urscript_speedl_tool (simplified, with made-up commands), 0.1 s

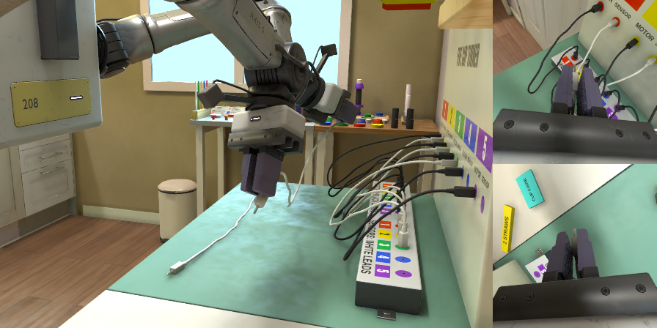R 18 167 607, -15 88 -45, -75 20 64, 10. L 213 110 969, 79 44 43, 48 -1 -87, 10. Base. Camera 323, 0 22 98, 100 -1 0

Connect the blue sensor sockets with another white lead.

right: speedl(in_tool([-0.054, -0.118, 0.004, -0.16, -0.60, 0.44]), a=5)
right: rq_move(255)
left: speedl(in_tool([0.007, 0.229, -0.006, -0.64, 0.02, 0.30]), a=5)
left: rq_move(254)
set_base([0.000, 0.000, 0.00])
